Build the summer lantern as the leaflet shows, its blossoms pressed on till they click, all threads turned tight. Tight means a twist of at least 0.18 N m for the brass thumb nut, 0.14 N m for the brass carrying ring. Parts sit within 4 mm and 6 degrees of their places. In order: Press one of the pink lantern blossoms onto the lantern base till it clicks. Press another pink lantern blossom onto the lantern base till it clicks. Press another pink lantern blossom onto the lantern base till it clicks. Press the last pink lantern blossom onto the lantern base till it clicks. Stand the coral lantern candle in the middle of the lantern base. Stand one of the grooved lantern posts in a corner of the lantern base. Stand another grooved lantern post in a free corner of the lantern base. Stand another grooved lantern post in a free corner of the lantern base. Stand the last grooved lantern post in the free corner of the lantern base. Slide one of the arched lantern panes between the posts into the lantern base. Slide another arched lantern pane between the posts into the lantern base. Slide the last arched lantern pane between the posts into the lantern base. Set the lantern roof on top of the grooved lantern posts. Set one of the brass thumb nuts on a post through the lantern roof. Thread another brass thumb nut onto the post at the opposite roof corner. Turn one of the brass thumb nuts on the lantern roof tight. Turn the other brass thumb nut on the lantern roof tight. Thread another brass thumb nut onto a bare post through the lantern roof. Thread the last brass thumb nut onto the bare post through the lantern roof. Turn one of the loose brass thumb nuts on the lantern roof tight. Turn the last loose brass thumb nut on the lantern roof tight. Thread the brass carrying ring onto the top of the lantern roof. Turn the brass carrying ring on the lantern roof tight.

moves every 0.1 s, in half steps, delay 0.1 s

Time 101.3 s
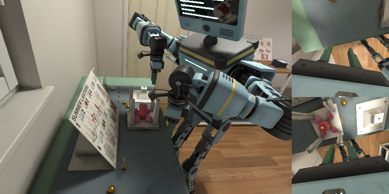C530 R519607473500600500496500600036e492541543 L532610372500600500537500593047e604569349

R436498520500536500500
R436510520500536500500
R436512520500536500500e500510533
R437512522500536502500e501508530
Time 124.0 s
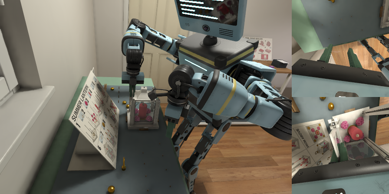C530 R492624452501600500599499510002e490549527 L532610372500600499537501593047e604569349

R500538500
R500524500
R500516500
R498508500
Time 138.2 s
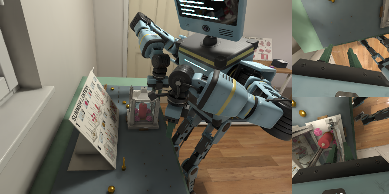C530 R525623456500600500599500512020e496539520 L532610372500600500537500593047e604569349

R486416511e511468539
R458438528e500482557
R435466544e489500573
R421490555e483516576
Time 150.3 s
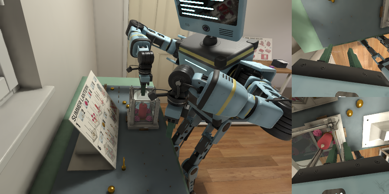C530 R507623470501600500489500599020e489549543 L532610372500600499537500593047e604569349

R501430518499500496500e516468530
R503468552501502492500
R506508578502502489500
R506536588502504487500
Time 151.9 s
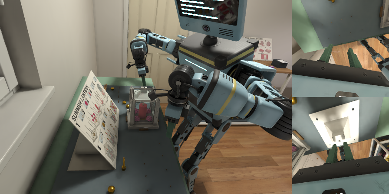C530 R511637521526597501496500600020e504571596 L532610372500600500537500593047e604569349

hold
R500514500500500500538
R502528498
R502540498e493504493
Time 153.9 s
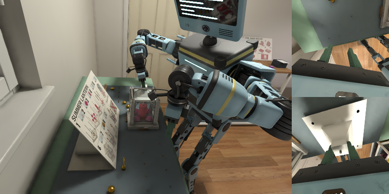C530 R511643521526597501495500600040e503573595 L532610372500600499537500593047e604570349

R501402494e504464501
R502400487500498500500
R500402476
R500406464
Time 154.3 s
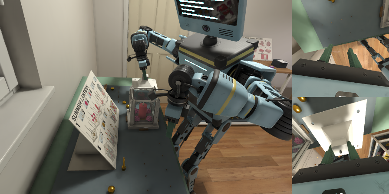C530 R511621519526597501495500600040e505566596 L532610372500600499537500593047e604569349

R501414451500498500500
R501422439e476438437
R501432427500496500500
R502442418500496500500
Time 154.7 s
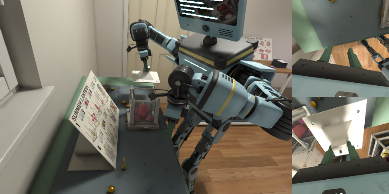C530 R511601505526597502493500600040e499551581 L532610372500600499537500593047e604569349

R502454410
R501462406500496500500e481456406
R500468409e488460411
R502476418498498500500e491474418
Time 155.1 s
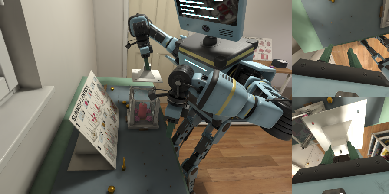C530 R511593485526597503490499600040e494542560 L532610372500600499537500593047e604569349

R502500445498498500500e492492445
R499520472e493504471
R499518492e497504492
hold
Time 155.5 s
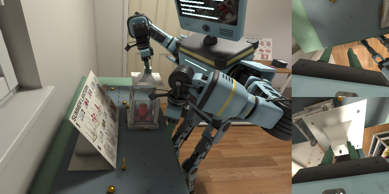C530 R511594477526597503489500599040e493541553 L532610372500600499537500593047e604569349

hold
R500498500
R499500496
R497500482
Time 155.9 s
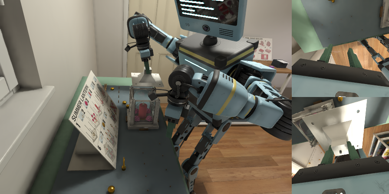C530 R511595477525597502489500599040e493541552 L532610372500600499537500593047e604569349

R496500464
R493502438
R492504422
R493504426e502498431
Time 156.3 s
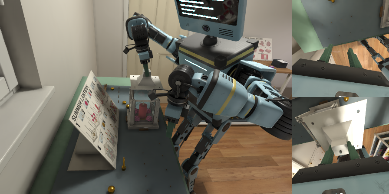C530 R510596464526597503489500599040e492541540 L532610372500600499537500593047e604569349

R496502442e504498444
R497504460e505498460
R498508476
R498516488
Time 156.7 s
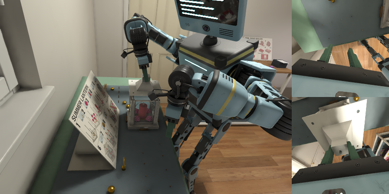C530 R509597455526597503489500599040e493541531 L532610372500600499537500593047e604569349

R499520494
R500522500
R500518502
hold
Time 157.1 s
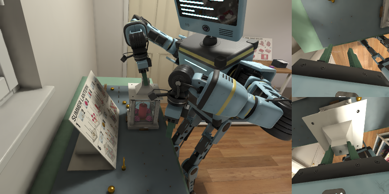C530 R509602454525597503489500599040e492543530 L532610372500600499537500593047e604569349

R500500500
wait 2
R500504500
R500508500
R500510500
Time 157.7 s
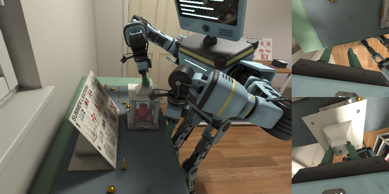C530 R509603454525597502489500599040e492544529 L532610372500600499537500593047e604569349

R500508500
R500506500
hold
hold
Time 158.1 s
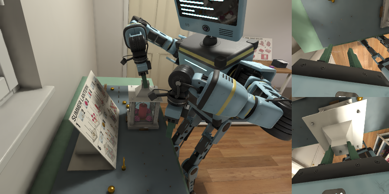C530 R509604454526597502489500599040e491545529 L532610372500600499537500593047e604569349

R500498500
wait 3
R500500500500500500515
hold
hold
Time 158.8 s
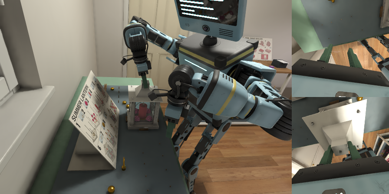C530 R509604454526597502489500599052e491545529 L532610372500600499537500593047e604569349

hold
R500494500
R500476500
R498454502
R497434507500494502500
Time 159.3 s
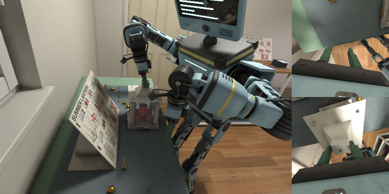C530 R509602454526597503489500599055e491544529 L532610372500600500537500593047e604569349

R492432512499486504500
R485454521497476509500e511476514
R478478526498470513500
R477494529496468513500
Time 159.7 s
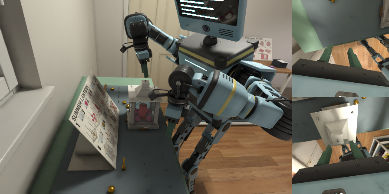C530 R507589457522598504479501598055e494539532 L532610372500600500537500593047e604569349

R477504529496466513500
R477508529496466513500
R478510526494468513500
R478512524494468511500
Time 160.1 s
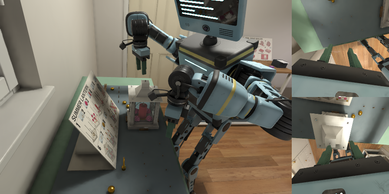C530 R502590463511599505455500589055e493539537 L532610372500600500537500593047e604569349

R478516524494466511500
R478518526492466512500e497508541
R480518526490468510500e498510545
R480518526492468510500
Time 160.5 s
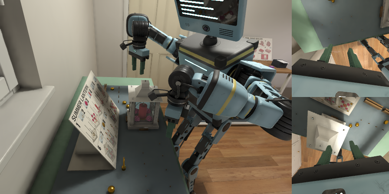C530 R497593468501600501434500575055e492542545 L532610372500600500537500593047e604569349

R480522524492466510500
R480526522489466508500
R480528524489468506500
R480532524489468506500
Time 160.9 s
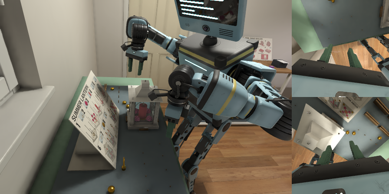C530 R493598474495600493417500556055e491547555 L532610372500600500537500593047e604569349

R480538524489468506500
R480550524489468506500
R482560522489468504500
R485568519489472504500e506540544
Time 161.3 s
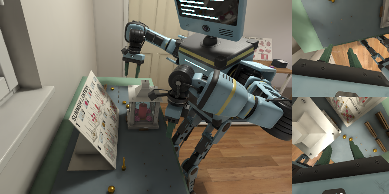C530 R488608480494598481405500531055e490559568 L532610372500600500537500593047e604569349

R489574516491478504500
R492576510494486501500
R497580505498494498500
R498574502498498500500
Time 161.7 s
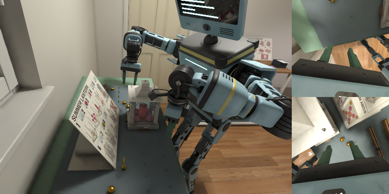C530 R486623483496597475401500517055e491566573 L532610372500600499537500593047e604569349

R498574500
R500574500e493524495
R500568500
R500554500
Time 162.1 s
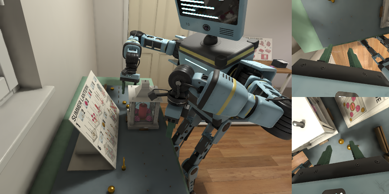C530 R486639483496597474401500516055e490572573 L532610372500600499537500593047e604569349

R500534498
R500520500
hold
hold
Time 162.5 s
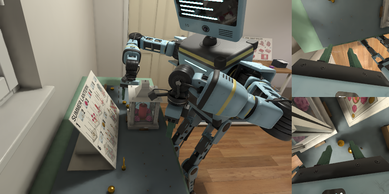C530 R486648483496597474401500516055e489576572 L532610372500600499537500593047e604570349

R500510500500500500483
R500524500
R500538500
R500544500
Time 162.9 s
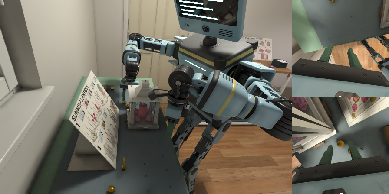C530 R486650483496597474401500516039e489577571 L532610372500600499537500593047e604570349

R500536500
R500526500
R500514500
hold
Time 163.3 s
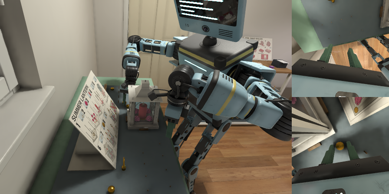C530 R486658483496597474401500516038e488581570 L532610372500600499537500593047e604570349

R500500500
hold
R500500500500500500475
hold
hold
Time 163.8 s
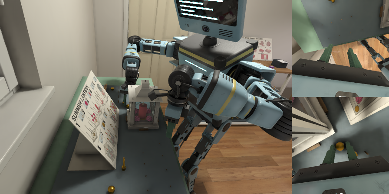C530 R486659483496597474401500516026e488581570 L532610372500600499537500593047e604570349

hold
R500496500
R500478500
R500456500
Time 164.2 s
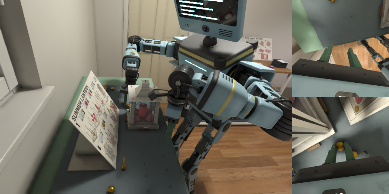C530 R486658483496597474401500516024e488581570 L532610372500600500537500593047e604570349

R500430500e505462505
R502408500
R502396500
R502398500502500500500
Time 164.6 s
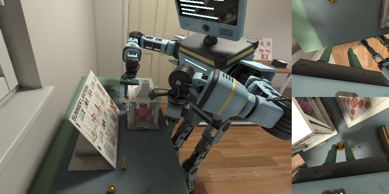C530 R486638483496596474401500516024e490572573 L532610372500600500537500593047e604569349

R500392498
R502394498e508452499
R503398485500502500500e503450485
R506404466500504500500e496454468
